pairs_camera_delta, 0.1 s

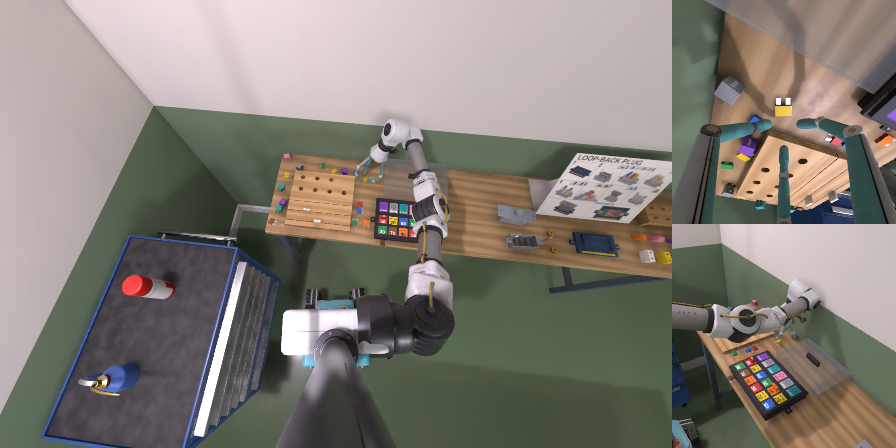R 133 -230 1201, -33 44 84, -17 84 -51, 43, tips 0 -28 199, 25 15 199, -24 14 200. Base. Camera 1082, 0 -36 -93

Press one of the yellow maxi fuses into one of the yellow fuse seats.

position x=+1 y=+10 z=+25 rotation rx=+0.4 ry=-0.2 rz=-0.5 thumb thumb_x=+0 thumb_y=-1 thumb_z=+0 index index_x=+0 index_y=+0 index_z=+0 middle middle_x=+0 middle_y=+0 middle_z=+0 | base forward=+0 left=+0 turn_left=+0.0
